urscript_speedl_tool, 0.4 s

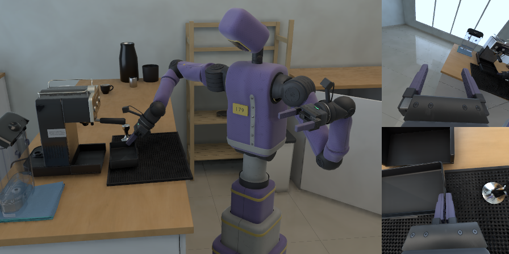R -254 586 1383, -67 73 -14, -21 0 98, 2. L 271 342 944, -93 11 -36, -37 -14 92, 68. Camera 635, 0 35 94, 100 1 0

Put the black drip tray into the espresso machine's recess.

speedl(in_tool([0.004, 0.014, 0.006, 0.00, 0.00, 0.00]), a=5) # right
rq_move(255) # right
speedl(in_tool([0.000, 0.000, 0.000, 0.00, 0.00, 0.00]), a=5) # left
rq_move(0) # left
